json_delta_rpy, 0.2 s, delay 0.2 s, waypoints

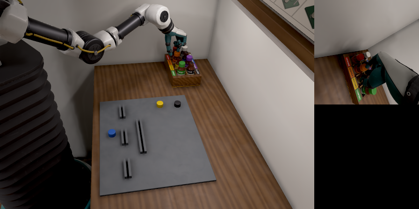R 667 -277 126, -1 -16 -99, 100 -3 -1, 21, tips 15 21 124, 15 69 124, 6 43 74, -10 40 66, -21 39 59. Base. Camera -173 -906 735, 56 48 -67, 67 -74 3

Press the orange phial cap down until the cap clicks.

{"arm": {"position": {"x": -6.6, "y": 0.4, "z": -9.8}, "rotation": {"roll": 0.3, "pitch": 2.6, "yaw": 0.1}, "grip": 0.34, "thumb": {"thumb_x": 0.0, "thumb_y": -5.0, "thumb_z": 0.0}, "index": {"index_x": 2.1, "index_y": 15.2, "index_z": 3.0}, "middle": {"middle_x": -0.1, "middle_y": 0.2, "middle_z": 0.4}, "ring": {"ring_x": -0.1, "ring_y": -0.1, "ring_z": -0.1}, "little": {"little_x": 0.3, "little_y": 0.1, "little_z": 0.1}}, "base": {"forward": -0.1, "left": 0.0, "turn_left": 0.0}}
